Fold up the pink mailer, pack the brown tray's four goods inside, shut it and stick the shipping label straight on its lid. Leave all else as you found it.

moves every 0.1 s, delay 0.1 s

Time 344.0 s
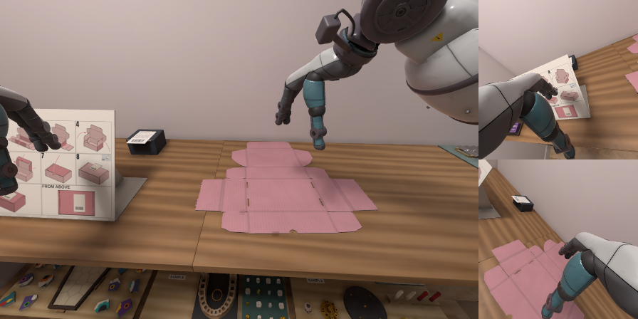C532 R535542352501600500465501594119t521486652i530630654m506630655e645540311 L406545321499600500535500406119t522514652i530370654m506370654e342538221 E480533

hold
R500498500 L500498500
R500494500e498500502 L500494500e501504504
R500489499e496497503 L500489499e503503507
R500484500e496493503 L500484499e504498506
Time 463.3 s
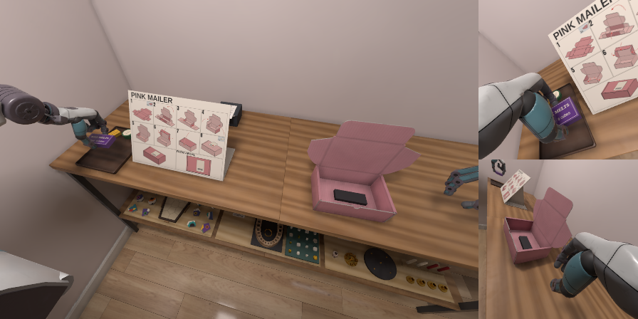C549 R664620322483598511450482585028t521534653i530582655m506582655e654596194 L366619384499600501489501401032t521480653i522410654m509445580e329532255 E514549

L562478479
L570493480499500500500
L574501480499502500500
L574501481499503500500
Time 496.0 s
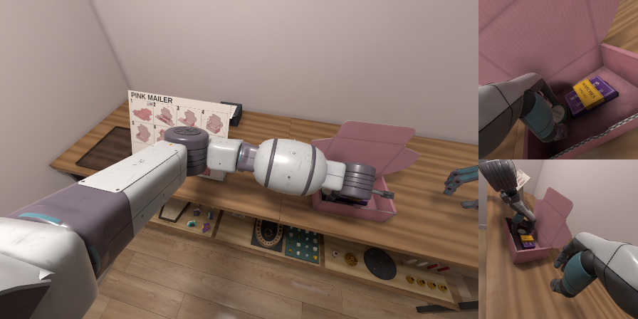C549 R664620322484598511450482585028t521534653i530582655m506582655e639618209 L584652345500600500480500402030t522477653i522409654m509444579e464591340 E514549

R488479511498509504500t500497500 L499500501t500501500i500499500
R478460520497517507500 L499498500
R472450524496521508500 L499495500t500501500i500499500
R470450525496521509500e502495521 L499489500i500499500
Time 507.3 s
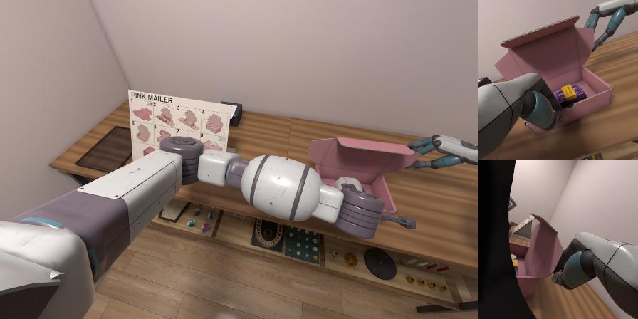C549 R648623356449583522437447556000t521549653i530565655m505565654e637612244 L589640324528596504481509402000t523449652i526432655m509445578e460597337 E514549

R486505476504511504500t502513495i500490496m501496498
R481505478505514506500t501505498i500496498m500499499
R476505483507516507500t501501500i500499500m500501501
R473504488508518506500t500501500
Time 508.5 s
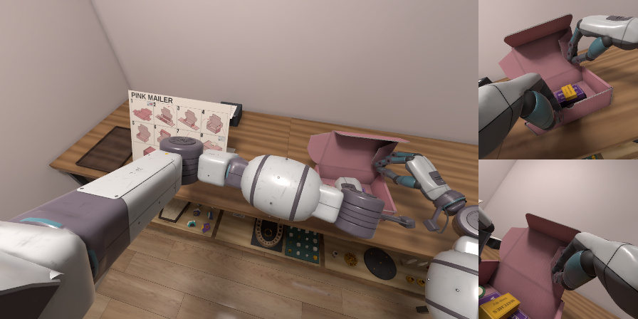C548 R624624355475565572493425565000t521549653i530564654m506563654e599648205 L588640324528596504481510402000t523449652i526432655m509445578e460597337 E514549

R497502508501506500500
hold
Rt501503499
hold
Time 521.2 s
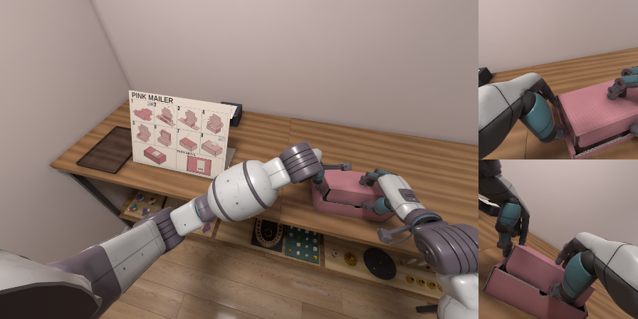C548 R602629330502589546515455588053t521522653i530596655m506595654e622630176 L570634348542591493483500401031t521478653i522407654m509446593e443637302 E514549

R500504498490500502500m500509500 L492486500
R499504497489500502500t500498500 L481468504i497499500
R499503497488500502500m500501501 L481468504i499502500
R499505498488500502500i500499500 L490486501i500503499
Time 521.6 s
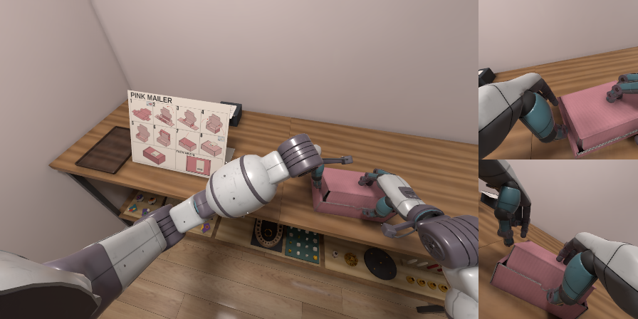C549 R602631327500594534516466593074t521511653i530604655m506607654e627626180 L566627347540591490483497401033t521478653i521403655m509446593e442636303 E514549

R499505500488500502500m500497501 Li500503499
R500505500488500503500m500496500
R500505501489500503500m500495500 Li500501500
R500505501489499502500m500494500
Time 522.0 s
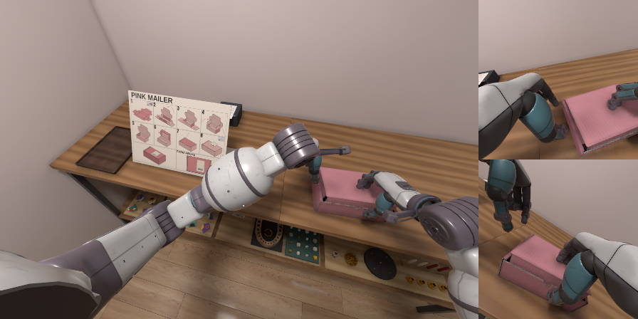C549 R602632326498598518517483597073t521512653i530603655m505608655e633623189 L564623348540591490483496402031t521478653i521406655m509446593e442635305 E514549

R499503500489499502500m500494500 L500501499
R500503500489500502500
R500505501489500502500m501496500
R500505501488500502500
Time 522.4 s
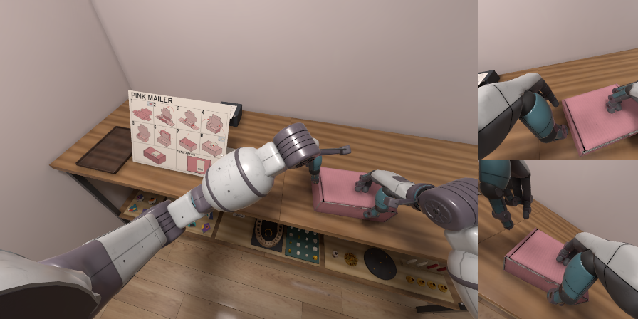C549 R602634326495600502516499599071t521512653i530603655m505603655e637620198 L564623348539591489483496402031t521478653i521407655m509446593e442635305 E514549

R500504501491500502500
hold
hold
Rm500499501
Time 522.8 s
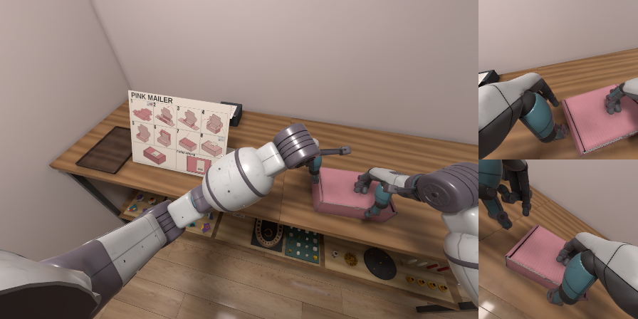C549 R602634326494599492516509598070t521512653i530603655m506602654e639619205 L564624348539591489483496402031t521478653i521407655m509446593e442635305 E514549

Rt500501500i500499500m500498501 L500500500i500501500
Rt500505501i500496500m500496501 L496483502t500497501i500504500e501493509
Rt500508501i500492500m500492501 L489459503t500493500i501508500e504484520
Rt500510500i500490500m500489501 L475451506502503502500t500490500i501510500
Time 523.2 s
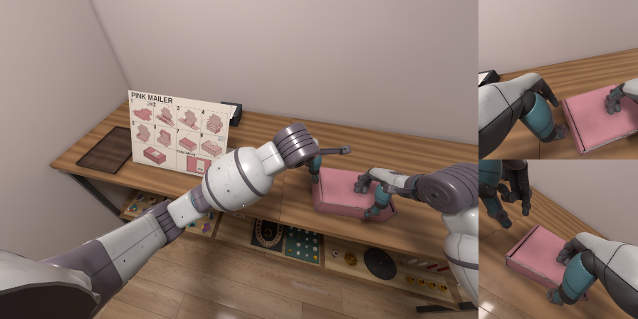C549 R602634326494599492516509598068t521514653i530602655m506603654e639619205 L563621348539591489483496402030t521477653i522408655m509446593e442634306 E514549

Rt500501500i500499500m500500501 L459461508504506505500t500489500i501511500
R494490504499499501500t501509499i500495499m500498500 L448472511506507506500t500491500i501505500
R486470513500498501500t501519497i500488498m500494499 L443478512506507506500t500498500i500504500
R475463526502496501500t502528494i500482497m500490498 L441480513506507507500t500497500i500502500e447479509
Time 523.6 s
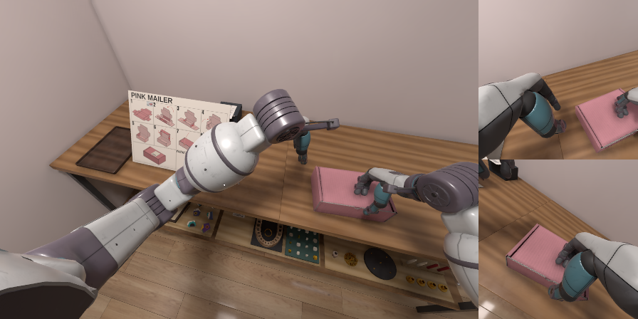C549 R601632327493599492516509598054t521522653i530595654m506597654e639619206 L547604351534594493477501403012t521465653i523420655m509446593e433626315 E514549

R464473537504494501500t500496501i500502501m500501501 L440482514505508507500t500498499i500505499
R458483542505492501500i500508502m500501502 L440483513505508506500t500501500i500501500
R457486543506492501500t499485503m500500501 L441482512505507506500t500501500
R457486543506492502500 L442482512505507506500t500495499i500504499m500500499
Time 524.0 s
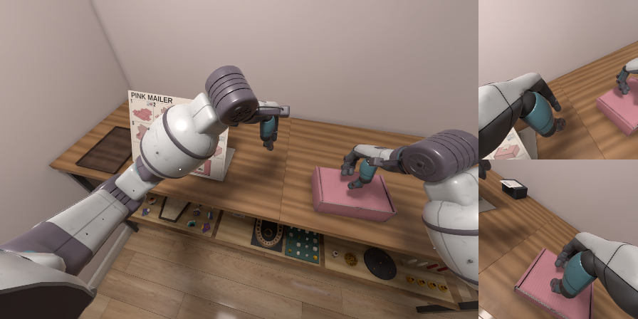C549 R587620340493600496507505600040t522531653i530589654m506593655e634621228 L521596356524597498466507406008t522463653i524423654m509446593e410617316 E514549

R458488543506492502500 L442482514506507506500t500501500i500499500
R458491543507491502500 L441483514506507506500t500500501m499500500
R457494543509490502500 L441482514505507506500t500501501m500500501
R457497543510489502500 L442482512505507506500m500500501
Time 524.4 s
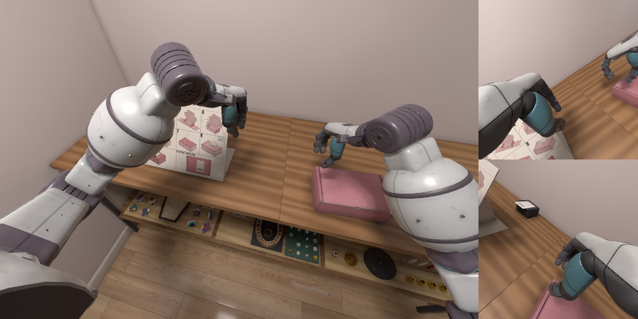C549 R569615360490599503495496600045t521526653i530591655m506591654e624623249 L496588362515599505455512411009t521463653i524423655m509446592e387607312 E514549

R457498543510489502500 L442482509506507506500
R457499543509489502500 L459487504504505504500
R457499543509489502500 L482495501
R459500543510489502500
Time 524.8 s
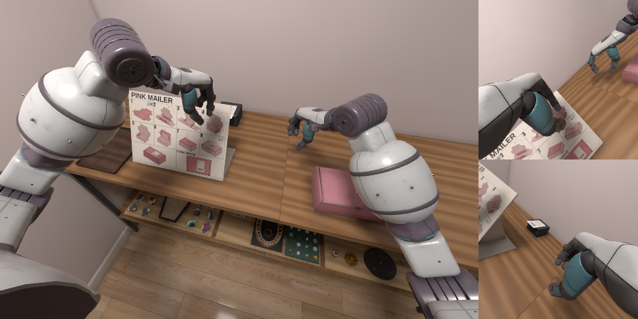C549 R550613379486598514479483596045t521526653i530591655m506591654e613624263 L473581366508599512446514417009t521463653i524422655m509446593e367596302 E514549

R460500544510489502500
R459499544509489503500
R457498543509489503500
R457499543510489502500
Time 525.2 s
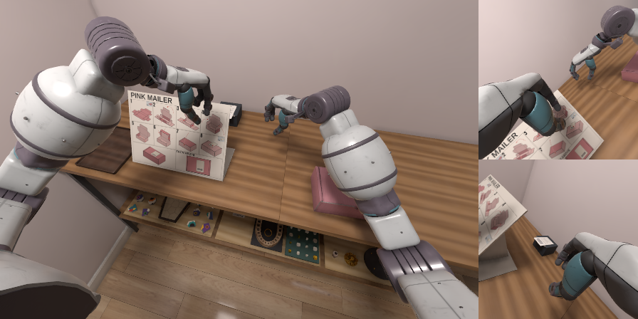C549 R531612398480595523463471588045t521526653i530591655m506591654e600623276 L472581366508599511446514417009t521463653i524422655m509446593e366595302 E514549

R457500543510489502500
R458500544510489503500e484479530
R459500544510489503500
R466504539508490502500
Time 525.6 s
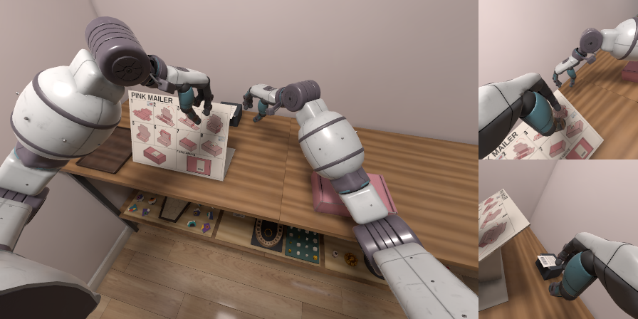C549 R512612417473591531450459577045t521526653i530591655m506591654e590616290 L472581366508599511446514417009t521463653i524422655m509446593e367595302 E514549

R472513530507492502500
R481514521505495502500
R489511513503498502500
R496504506502499501500
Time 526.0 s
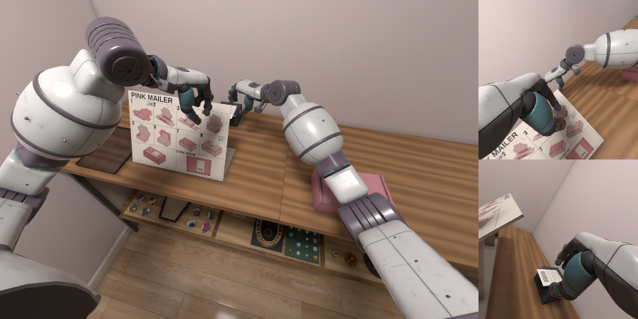C549 R499615431467588536442452566045t521526653i530591655m506591654e581610299 L472581366508599511446514417009t521463653i524422655m509446593e367595302 E514549

R500503502
hold
hold
R499512500505500504500t500501500i500499500
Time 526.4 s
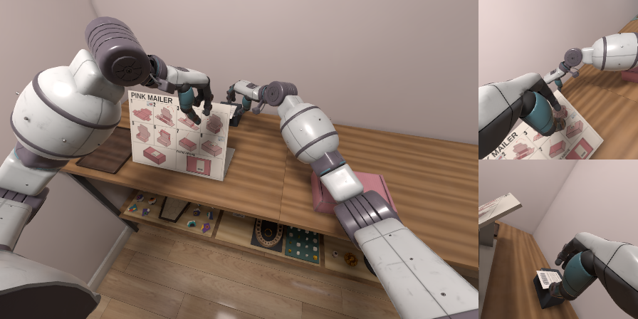C549 R497616433466587537442450564045t521526653i530591655m506591654e579610300 L472581366508599511446514417009t521463653i524422655m509446593e366596302 E514549

R497523501509500508500t500505500i500496500m500496500
R497531502511500510500t500506500i500495500m500495500
R497527503512500510500i500495500m500495500
R497529502511500510500t500504500i500495500m500495500
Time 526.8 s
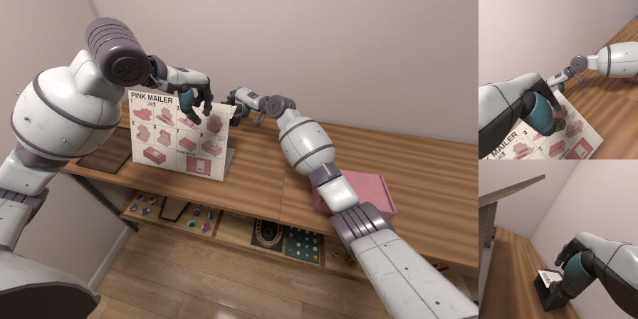C549 R496623434458579545447438558038t522530653i530587655m506587654e577617294 L472581366508599511446514417009t521463653i524422655m509446593e367596302 E514549

R496529503511500510500t500504500i500495500m500495500
R493528508511500510500t500504500i500495500m500495500
R488525512510501510500t500504500i500495500m500495500e453512496
R485515514507501506500t500504500i500495500m500495500e468500506
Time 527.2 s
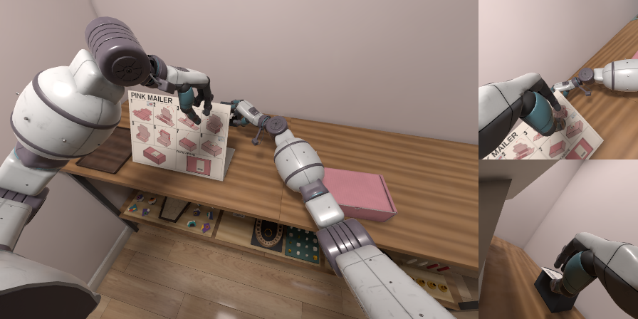C549 R494634436448564557457423547027t522534653i530581655m506581654e566626288 L472581366508599511446514417009t521463653i524422655m509446593e366596302 E514549

R487505514t500505500i500495500m500495500e486491512
R491500511t499505500i500494500m500495500e496489512
R494499507t499505500i500494500m500495500e498491509
R497500503t500505500i500494500m500495500
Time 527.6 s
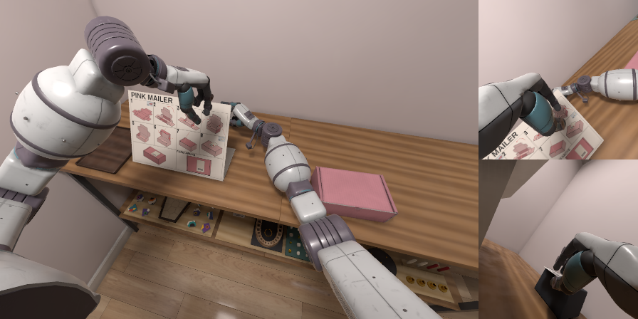C549 R488637442445557561462418542015t522540653i529575655m506575655e557624291 L472581366508599511446514417009t521463653i524422655m509446593e367595302 E514549

Rt500505500i500494500m500495500
Rt500505500i500494500m500495500
Rt500505500m500495500
Rt500506500m500499500
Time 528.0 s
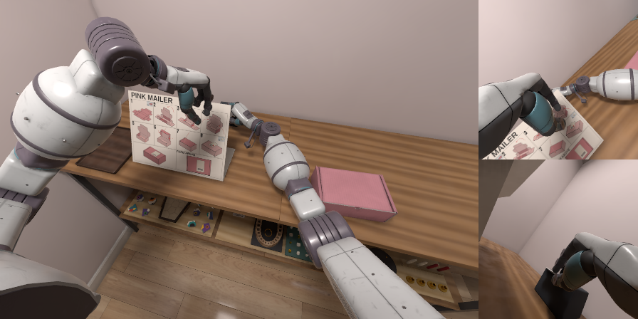C549 R488638443445557561462418542003t521545654i529567655m506569655e557623293 L472581366508599511446514417009t521463653i524422655m509446593e367596302 E514549

Rt500504499i500496499m500498499
Rt500507497i500494498m500497498
R499501501t501510496i500491497m500495497
Rt501512496i500492497
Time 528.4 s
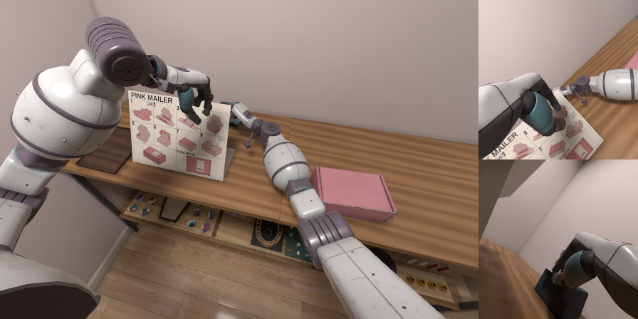C549 R488637443445557561462418542001t521546654i530566655m506568655e556623293 L472581366508599511446514417009t521463653i524422655m509446593e367596302 E514549

hold
R500499499
R500496498e510499500
R500494497e515498500
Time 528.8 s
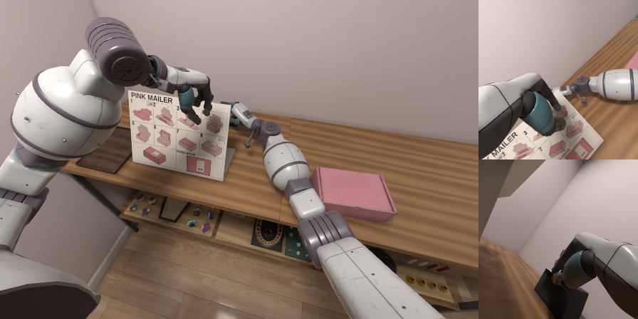C549 R487637443445557561462418542000t521547653i530565655m506568655e556623293 L472581366508599511446514417009t521463653i524422655m509446593e367596302 E514549

R499490495e516498499
R499486492
R499482491
R498477490
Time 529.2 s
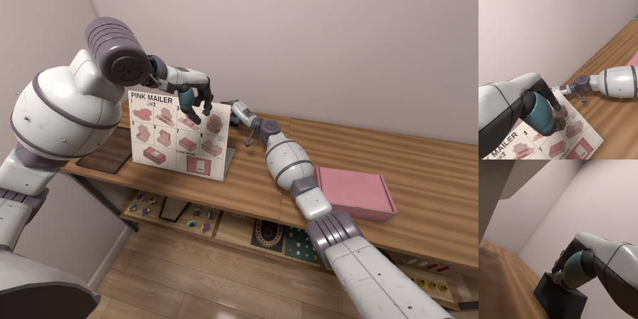C549 R487633441445557561462418543000t521549653i530564655m506567654e563623292 L472581366508599511446514417009t521463653i524422655m509446593e367596302 E514549

R498471491
R498467492e532485507
R498467493
R499475495
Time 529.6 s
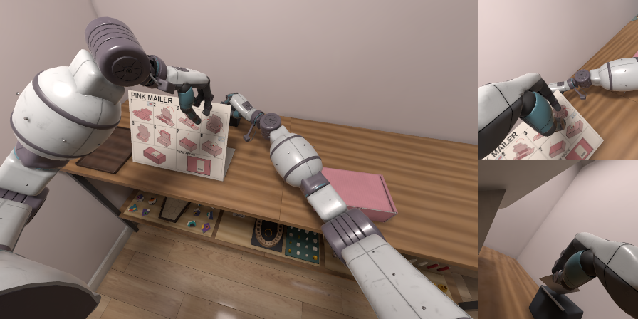C549 R486622437445557561462418543000t521549653i530564655m506567654e574619293 L472581366508599511446514417009t521463653i524422655m509446593e367596302 E514549

R500484497
hold
R500498500
hold
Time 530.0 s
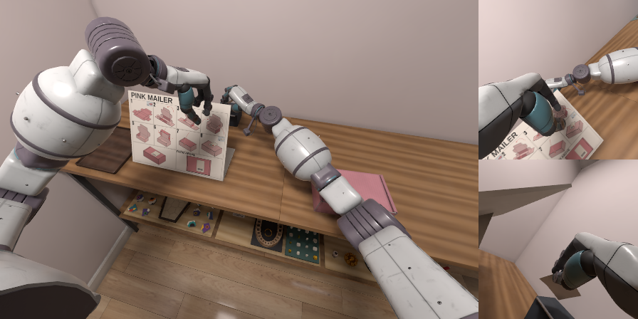C549 R486614435445557561462418543000t521549653i530564655m506567654e582614295 L472581366508599511446514417009t521463653i524422655m509446593e366596302 E514549

R500499500
hold
hold
hold
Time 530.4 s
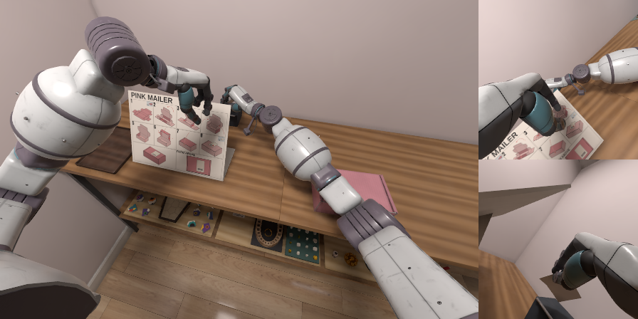C549 R486614435445557561462418542000t521549653i530564655m506567654e582614295 L472581366508599511446514417009t521463653i524422655m509446593e367595302 E514549

R500499500
hold
hold
hold
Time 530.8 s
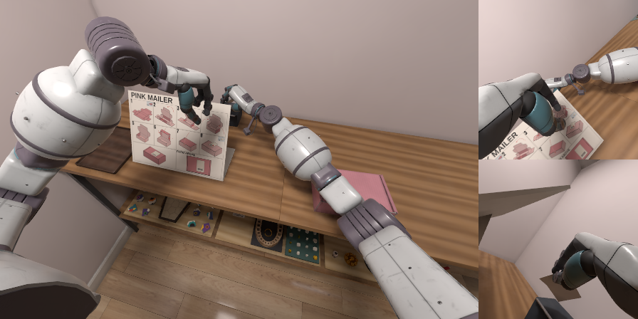C549 R486614435445557561462418542000t521549653i530564655m506567654e582614295 L472581366508599511446514417009t521463653i524422655m509446593e367595302 E514549

R521498487
R541495473e551497479
R552494466
R549493463t502508497i499492497
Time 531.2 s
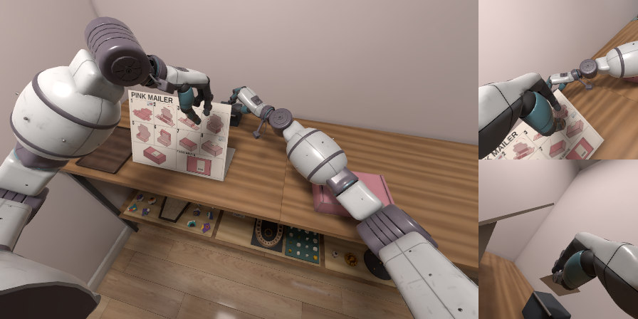C549 R497612428445557561462418543000t521549653i530564655m506567654e593613291 L472581366508599511446514417009t521463653i524422655m509446593e367596301 E514549

R544496460500499502500
R540495459500500504500e537512457
R539496457500500504500e533513454
R539494455501500504500e528515451
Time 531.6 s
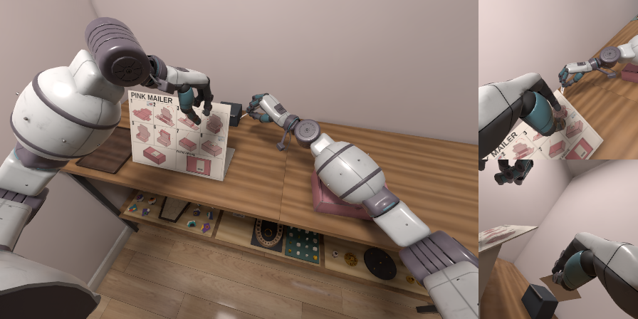C549 R516610411444555562465417543000t521548653i530564655m506567654e613615275 L472581366508599511446514417009t521463653i524422655m509446593e367596301 E514549

R539496454501499505500e521518448
R539496454500499505500e517518446
R539495455500500505500e513518445
R538496455501500504500e510517444
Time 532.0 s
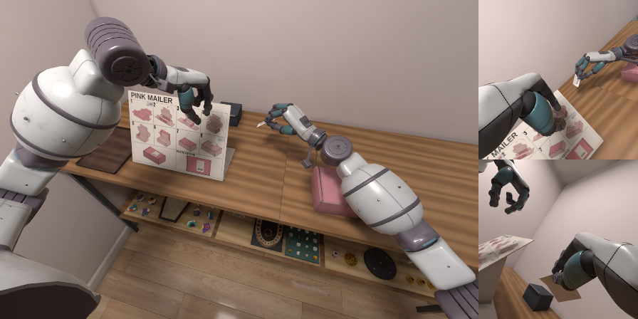C549 R532607392440551562470414542000t521548653i530564655m506566654e624620254 L472581366508599511446514417009t521463653i524422655m509446593e366596302 E514549

R538496455501500504500e508515444
R539495455501500505500e505513444 L504501500500502501500
R539497455500500505500e502512443 L525508498500508502500
R540497455500500505500e499510444 L548515496500515502500
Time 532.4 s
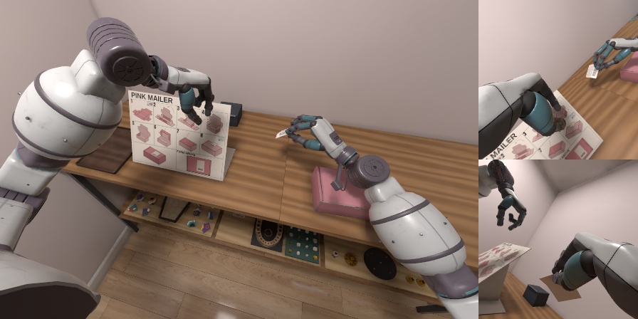C549 R549605373438547563476412541000t521548653i530564655m506566654e629626231 L474582366508599511444514418009t521463653i524422655m509446593e367596302 E514549

R542499458501500505500e496510446 L560519495499518502500
R545502461501500505500 L562520495499519502500
R548505465501500507500 L561519494499519502500
R550508469501500509500e477515460 L559518494499518502500
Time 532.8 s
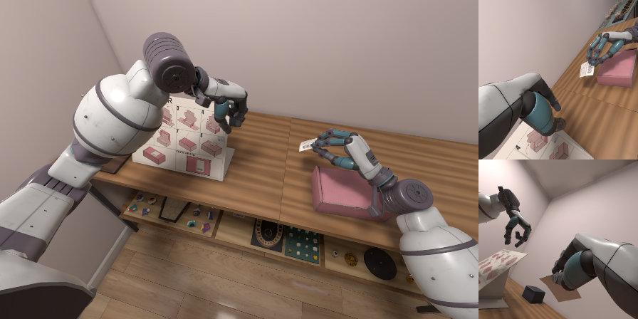C549 R566604355435542564482410541000t521548653i530564655m506566654e628629207 L499590364507599508424510436009t521463653i524422655m509446593e383602312 E514549

R552513472501501510500e478514467 L558519494499518502500
R553513474502501510500e480511473 L559519494499519502500
R554515475501501509500e474516481 L560521494499519502500
R554513475501501509500e473516487 L561518495500518501500
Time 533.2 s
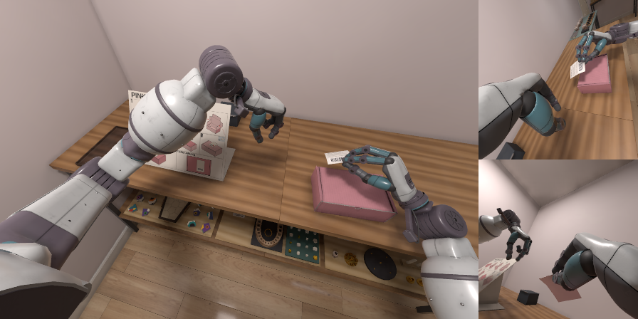C549 R588608344431531565495408539000t521548653i530564655m506566654e620635192 L524598361505600504409506460009t521463653i524422655m509446593e404606322 E514549

R553515475501500510500e471517493 L560520494499518501500
R550512477501500509500e477513498 L559518494499519501500
R531508485501501505500e488506499 L559518494499519501500
R511505494500500502500e497502499 L559519494499518502500
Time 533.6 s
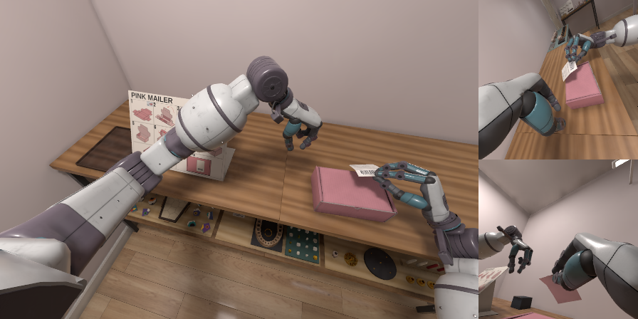C549 R610613334428521566507408538000t521548653i530564655m506566654e609642189 L550606359503600502401503487009t521463653i524422655m509446593e426607329 E514549

R502501500 L559519494500518502500
L557520494500518501500
L548524495500513500500
R500500499 L536527495500508500500
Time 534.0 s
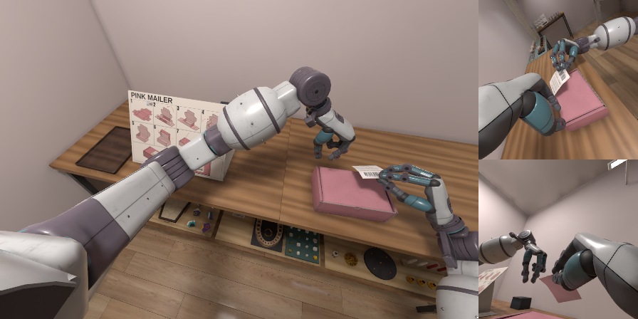C549 R610613334428521566508408538000t521548653i530564655m506566654e608642189 L575615356500600500401499513009t521463653i523422655m509446593e449605333 E514549

L522523497500504500500
L512514498500502500500
L505507500
hold
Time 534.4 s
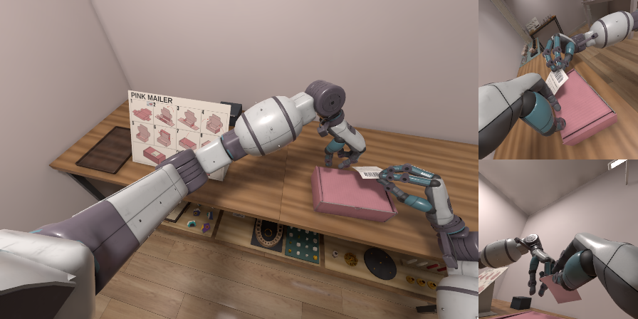C549 R610613333428521566508408538000t521548653i530564655m506566654e608642188 L584623355499600500402499520009t521462653i523422655m509446593e460606332 E514549

hold
hold
R499513502497499501500 L512500498
R499525503494497501500 L524501496500499499500
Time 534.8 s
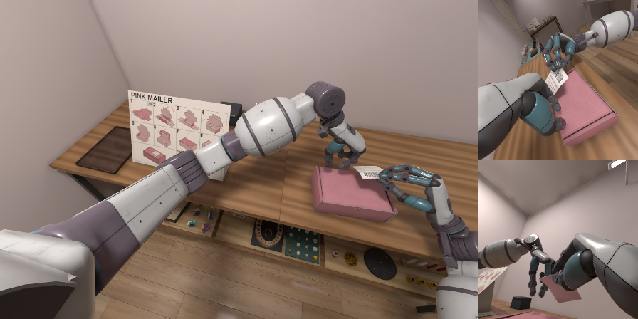C549 R611614334428521566508408538000t521548653i530564655m506566654e608642188 L585623355499600500402499519009t521463653i524422655m509446593e460606331 E514549

R500526501489498502500e513491491 L530502495500498500500
R501520497484499503500e522482480 L530502496
R499515494482500503500e526477476 L529504495501499500500
R499512494482500503500 L526507495
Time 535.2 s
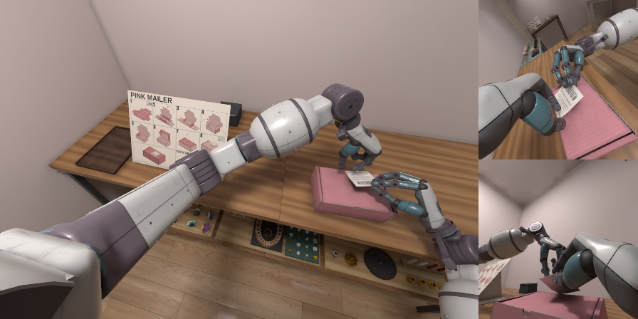C549 R610624333425530559510417555000t521548653i530564655m506566654e612638185 L597624353499600500402499517009t521463653i523422655m509446593e470605330 E514549

R499510496484500503500 L524513495
R500506498487500502500 L522514496
R500505499491500501500 L514510498
R500502500494500500500 L505503499
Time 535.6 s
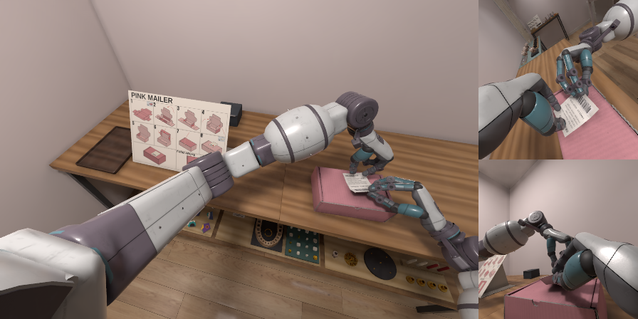C549 R610628331423539551513431572000t521548653i530564655m506566654e623629178 L607629351499600500401499517009t521462653i523422655m509446593e479604328 E514549

L499500500500499499500
hold
hold
L501499501
